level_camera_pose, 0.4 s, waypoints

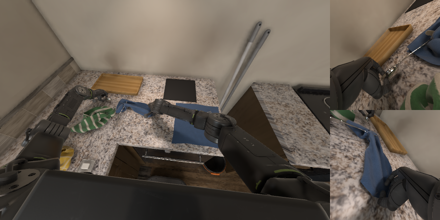R -85 628 425, -1 100 0, -44 -1 90, 7, tips 15 26 90, 15 55 92, 5 36 62, -8 34 55, -18 33 50. L -426 601 522, 2 100 7, -31 8 -95, 0, tips 15 -32 91, 16 -45 91, 6 -38 53, -8 -36 47, -18 -35 43. Base. Head 6 54. Camera 1540, 0 81 58, 100 0 0
R479657356499600500456499590007t500500500i500500500m500500500r500500500l500500500 L394650380502600507469508405000t500500500i500500500m500500500r500500500l500500500 B500500500 E500500

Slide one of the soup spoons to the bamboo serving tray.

R483658355500600500457500590007t500499500i499498501 L393650380503600507469508405000t501494497i501505496l501501500 E499500
